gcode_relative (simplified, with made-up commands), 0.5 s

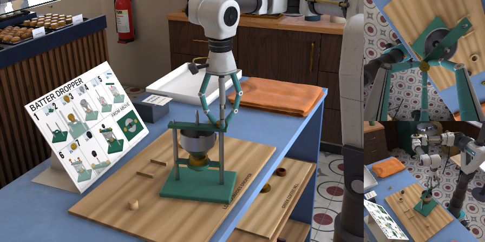R 398 -6 225, 0 0 -100, 61 -79 0, 21, tips 0 -17 198, 16 8 199, -13 8 198. Base. Camera -232 905 765, 58 -69 -43, -78 -63 -5

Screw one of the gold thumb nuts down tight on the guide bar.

G91 G1 X-0.1 Y0.4 Z0.0 A0.5 B-0.1 C-2.5 S34.9
M100 (index) -1.0 1.0 0.0
M100 (middle) 0.0 -1.1 0.0
